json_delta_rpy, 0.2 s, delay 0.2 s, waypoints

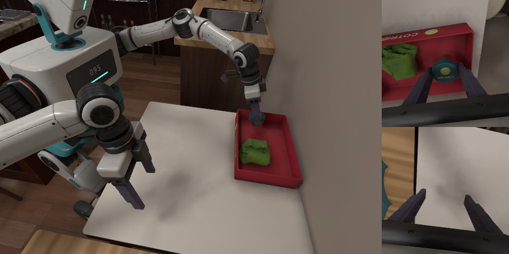R 478 -241 127, 17 5 -98, -28 96 0, 90. L 697 211 82, 37 9 -93, -24 97 0, 58. Base. Camera 673 -439 595, -26 67 -70, 92 40 4

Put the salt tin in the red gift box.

{"right": {"position": {"x": 0.0, "y": 0.0, "z": -0.1}}, "left": {"position": {"x": -0.5, "y": -0.8, "z": -49.0}, "rotation": {"roll": 0.3, "pitch": 0.1, "yaw": 0.6}, "grip": 0.37}}
